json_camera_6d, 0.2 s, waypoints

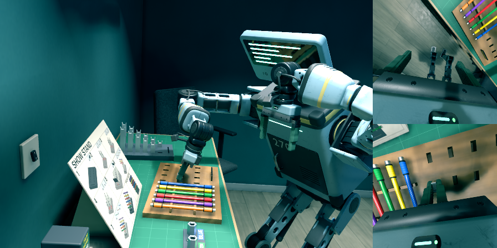R -26 207 1333, -40 87 27, 7 -27 96, 9. L 281 52 1045, -7 96 27, -52 -26 81, 110. Base. Camera 601, 6 -96 -27
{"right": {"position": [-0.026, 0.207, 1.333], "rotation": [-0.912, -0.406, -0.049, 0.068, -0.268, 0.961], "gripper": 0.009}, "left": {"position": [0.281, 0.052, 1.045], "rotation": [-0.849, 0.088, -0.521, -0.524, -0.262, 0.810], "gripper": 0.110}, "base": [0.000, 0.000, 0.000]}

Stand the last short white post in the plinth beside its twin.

{"right": {"position": [-0.025, 0.200, 1.331], "rotation": [-0.912, -0.406, -0.049, 0.068, -0.268, 0.961], "gripper": 0.000}, "left": {"position": [0.281, 0.052, 1.045], "rotation": [-0.849, 0.088, -0.521, -0.524, -0.262, 0.810], "gripper": 0.110}, "base": [0.000, 0.000, 0.000]}
